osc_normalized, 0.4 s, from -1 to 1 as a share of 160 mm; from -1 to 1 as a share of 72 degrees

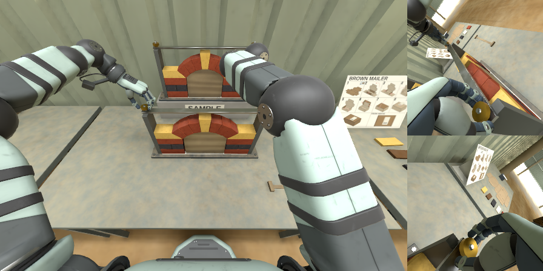R 564 -236 290, -1 0 -100, 8 -100 0, 31, tips 14 18 105, 20 62 105, 5 61 106, -8 36 47. L 565 229 290, 0 0 -100, 0 100 0, 31, tips 12 -18 104, 20 -62 106, 5 -63 105, -9 -36 48. Base. Head 0 48. Camera 137 2 602, 67 0 -75, 0 -100 0

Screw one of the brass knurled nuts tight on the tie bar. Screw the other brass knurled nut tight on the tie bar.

[-0.013, -0.001, -0.002, -0.002, 0.004, 0.317, 0.05, 0.000, 0.000, 0.000, -0.001, -0.010, -0.001, 0.000, -0.005, -0.001, 0.000, -0.006, 0.038, -0.005, 0.001, 0.001, 0.001, -0.003, 0.317, 0.04, 0.000, 0.000, 0.000, 0.001, 0.006, -0.001, 0.000, 0.017, 0.000, 0.000, 0.005, 0.029, 0.000, 0.000, 0.000, 0.000, 0.000]
